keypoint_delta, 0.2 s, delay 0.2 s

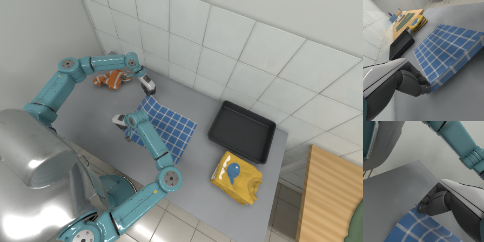R -256 813 386, -9 99 5, -89 -11 45, 0, tips 13 39 125, 17 52 126, 3 49 125. L -140 814 619, -10 99 5, -89 -11 45, 0, tips 14 -37 125, 20 -49 125, 4 -49 124. Base. Camera 1692, 6 88 47, 100 -7 0

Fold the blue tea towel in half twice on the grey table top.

R518480491494500504494498503t504523491i502484494m501493496 L517479491495499504495500504t503478491i500514494m500504498 B500500500
